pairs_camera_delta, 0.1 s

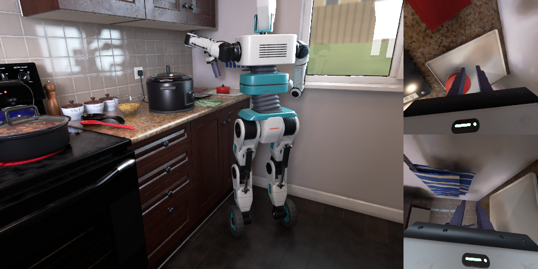R 334 -534 2009, -43 -12 90, 9 98 18, 32. L 134 -478 2040, 28 84 46, 69 -51 51, 32. Base. Camera 1226, -3 -95 -31

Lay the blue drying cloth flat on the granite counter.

R: position x=+0 y=-1 z=-3 rotation rx=+0.1 ry=-0.1 rz=+0.0 | L: position x=+1 y=-1 z=-1 rotation rx=+0.1 ry=+0.0 rz=+0.1 | base forward=+19 left=+0 turn_left=+1.0
